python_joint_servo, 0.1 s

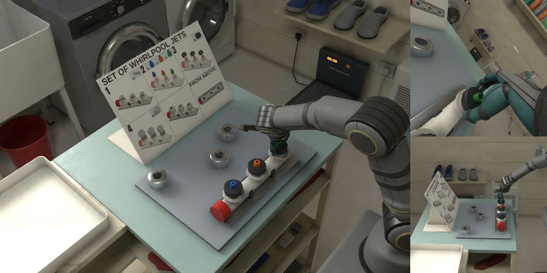R joints -31 20 -35 113 -35 46 98, 464 -105 942, -1 0 -100, 23 -97 0, 56, tips 12 5 105, 18 73 106, 3 74 105. Torso joints 540. Base. Camera -15 642 1849, 51 -49 -70, -73 -68 -6
arm.servo_j([-0.533, 0.344, -0.615, 1.973, -0.606, 0.800, 1.710])
arm.gripper.move(0.056)
arm.move_thumb(0.012, 0.005, 0.105)
arm.move_index(0.018, 0.073, 0.106)
arm.move_middle(0.003, 0.074, 0.105)
torso.move(0.540)
base.move(0.000, 0.000, 0.000)

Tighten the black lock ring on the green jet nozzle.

arm.servo_j([-0.437, 0.151, -0.597, 2.195, -0.765, 0.363, 1.244])
arm.gripper.move(0.057)
arm.move_thumb(0.012, 0.004, 0.105)
arm.move_middle(0.003, 0.073, 0.105)
